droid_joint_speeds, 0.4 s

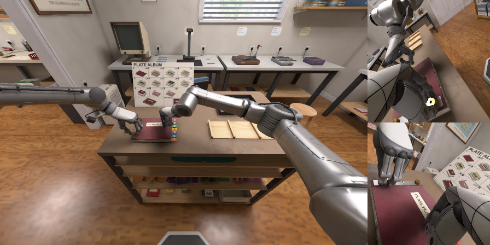R joints 72 31 -64 86 -118 51 -146, 634 108 44, 0 19 -98, 76 63 12, 0, tips 22 48 87, 18 55 135, 7 47 80, -11 44 72. L joints 88 77 -97 112 126 -40 -50, 573 260 53, 1 0 -100, -14 99 0, 12, tips 16 -35 133, 26 -64 135, 7 -64 136, -11 -47 60. Torso joints 691. Base. Head 0 42. Camera 137 1 517, 74 0 -67, 0 -100 0

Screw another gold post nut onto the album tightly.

[0.00, 0.00, 0.00, 0.01, 0.00, 0.00, 0.00, 1.00, 0.000, 0.000, 0.000, 0.000, 0.000, 0.000, 0.000, 0.000, 0.000, 0.000, 0.000, 0.000, -0.15, -0.50, 0.37, -0.70, 0.30, -1.44, -1.71, 1.00, 0.000, 0.000, 0.000, 0.000, 0.000, 0.000, 0.000, 0.000, 0.000, 0.000, 0.000, 0.000, -0.001, 0.000, 0.000, 0.000, 0.00, 0.00]
